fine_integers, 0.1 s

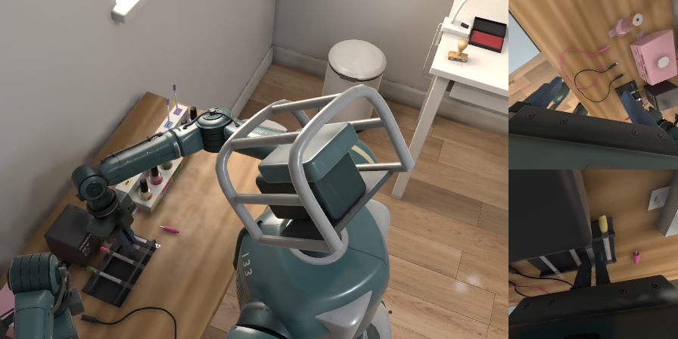R 454 -77 37, -34 2 -94, -5 -100 0, 9. L 389 227 244, -1 -1 -100, 71 -70 0, 110. Base. Camera -20 518 1234, 19 -60 -78, -94 -35 5
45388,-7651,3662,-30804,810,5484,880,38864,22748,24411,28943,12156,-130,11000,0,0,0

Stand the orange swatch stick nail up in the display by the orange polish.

45522,-7933,8489,-31030,823,4381,616,38853,22748,24416,28942,12156,-127,11000,-6,1,0
